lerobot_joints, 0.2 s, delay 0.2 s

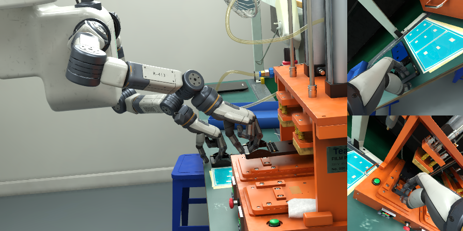R joints 40 85 -62 112 43 -35 49, 448 -337 163, 13 0 -99, 99 2 13, 7, tips 14 36 124, 23 58 125, 6 57 125, -10 43 56, -22 41 51. L joints 2 13 -47 107 -20 -73 53, 367 29 16, 3 1 -100, -100 -3 -3, 20, tips 15 -29 124, 24 -64 125, 6 -64 125, -10 -40 67, -22 -39 60. Torso joints 606. Camera 336 -1738 630, -4 97 -25, 99 2 -10
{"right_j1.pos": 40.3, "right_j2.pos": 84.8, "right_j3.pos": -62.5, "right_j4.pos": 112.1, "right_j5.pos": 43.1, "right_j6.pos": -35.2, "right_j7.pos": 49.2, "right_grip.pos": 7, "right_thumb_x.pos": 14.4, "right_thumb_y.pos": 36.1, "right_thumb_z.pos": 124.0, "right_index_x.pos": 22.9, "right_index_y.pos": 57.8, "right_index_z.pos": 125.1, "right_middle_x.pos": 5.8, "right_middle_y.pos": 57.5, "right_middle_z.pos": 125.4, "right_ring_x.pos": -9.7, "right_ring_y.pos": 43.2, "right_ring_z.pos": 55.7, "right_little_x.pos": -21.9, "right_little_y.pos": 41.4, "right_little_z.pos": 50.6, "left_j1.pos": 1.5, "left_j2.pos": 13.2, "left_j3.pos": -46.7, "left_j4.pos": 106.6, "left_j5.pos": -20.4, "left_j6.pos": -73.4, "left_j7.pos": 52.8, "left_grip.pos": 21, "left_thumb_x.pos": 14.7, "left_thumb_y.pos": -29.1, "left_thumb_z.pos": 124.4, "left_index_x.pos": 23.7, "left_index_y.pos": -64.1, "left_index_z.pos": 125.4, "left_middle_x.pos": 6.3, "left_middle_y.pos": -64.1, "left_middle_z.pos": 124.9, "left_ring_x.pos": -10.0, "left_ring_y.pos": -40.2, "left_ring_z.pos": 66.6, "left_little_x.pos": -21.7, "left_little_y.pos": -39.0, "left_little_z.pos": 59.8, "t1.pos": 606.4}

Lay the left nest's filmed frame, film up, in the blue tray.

{"right_j1.pos": 40.3, "right_j2.pos": 84.8, "right_j3.pos": -62.5, "right_j4.pos": 112.1, "right_j5.pos": 43.0, "right_j6.pos": -35.2, "right_j7.pos": 49.3, "right_grip.pos": 0, "right_thumb_x.pos": 15.1, "right_thumb_y.pos": 56.0, "right_thumb_z.pos": 116.1, "right_index_x.pos": 21.5, "right_index_y.pos": 47.9, "right_index_z.pos": 121.4, "right_middle_x.pos": 5.3, "right_middle_y.pos": 46.3, "right_middle_z.pos": 119.5, "right_ring_x.pos": -9.8, "right_ring_y.pos": 42.6, "right_ring_z.pos": 56.0, "right_little_x.pos": -21.6, "right_little_y.pos": 41.5, "right_little_z.pos": 50.6, "left_j1.pos": 1.3, "left_j2.pos": 13.4, "left_j3.pos": -46.7, "left_j4.pos": 106.8, "left_j5.pos": -20.5, "left_j6.pos": -73.3, "left_j7.pos": 52.9, "left_grip.pos": 8, "left_thumb_x.pos": 14.8, "left_thumb_y.pos": -36.1, "left_thumb_z.pos": 124.4, "left_index_x.pos": 23.8, "left_index_y.pos": -55.9, "left_index_z.pos": 125.6, "left_middle_x.pos": 6.3, "left_middle_y.pos": -58.2, "left_middle_z.pos": 125.0, "left_ring_x.pos": -10.8, "left_ring_y.pos": -40.3, "left_ring_z.pos": 66.0, "left_little_x.pos": -21.3, "left_little_y.pos": -39.0, "left_little_z.pos": 59.5, "t1.pos": 606.4}
